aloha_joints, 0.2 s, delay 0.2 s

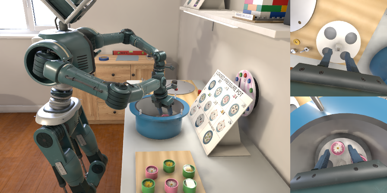R joints 72 13 -88 80 -112 66 16, 516 43 60, 20 27 -94, 80 -60 0, 58. L joints 93 58 -108 99 -91 75 52, 459 309 93, 0 0 -100, 19 -98 -1, 42. Torso joints 465. Base. Camera 534 -1089 635, -10 91 -39, 99 12 1
[1.618, 1.016, -1.883, 1.736, -1.592, 1.305, 0.913, 0.38, 1.256, 0.233, -1.530, 1.404, -1.960, 1.160, 0.277, 0.53, 0.465, 0.000, 0.000, 0.000]

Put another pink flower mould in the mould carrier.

[1.618, 1.016, -1.883, 1.736, -1.593, 1.305, 0.913, 0.38, 1.349, 0.432, -1.461, 1.666, -1.962, 1.319, 0.592, 0.53, 0.465, 0.000, 0.000, 0.000]
